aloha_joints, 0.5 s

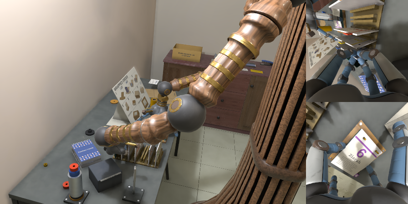R joints 87 21 -121 86 15 -71 122, 497 -195 33, 10 -1 -99, 0 -100 1, 100, tips 0 -59 179, 129 0 170, 0 61 179, -129 0 170. L joints 50 40 -103 58 107 -50 -55, 608 92 98, 0 -74 -67, -71 47 -52, 9, tips 0 13 179, 13 0 179, 0 -15 179, -15 0 179. Torso joints 712. Base. Camera 263 1052 878, 19 -87 -46, -97 -25 7
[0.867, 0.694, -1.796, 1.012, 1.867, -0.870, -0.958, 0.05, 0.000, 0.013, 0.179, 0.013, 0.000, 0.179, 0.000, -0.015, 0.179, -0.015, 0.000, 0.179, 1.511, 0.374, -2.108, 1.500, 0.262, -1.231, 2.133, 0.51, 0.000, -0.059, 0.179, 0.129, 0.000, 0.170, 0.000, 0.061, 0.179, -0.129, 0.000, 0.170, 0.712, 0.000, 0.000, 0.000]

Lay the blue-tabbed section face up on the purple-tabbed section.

[0.866, 0.694, -1.796, 1.011, 1.867, -0.870, -0.958, 0.00, 0.000, -0.006, 0.166, -0.015, -0.001, 0.158, 0.000, 0.012, 0.159, 0.012, 0.001, 0.159, 1.500, 0.361, -2.096, 1.464, 0.256, -1.204, 2.125, 0.44, 0.000, -0.055, 0.178, 0.129, 0.000, 0.170, 0.000, 0.054, 0.178, -0.129, 0.000, 0.170, 0.712, 0.000, 0.000, 0.000]
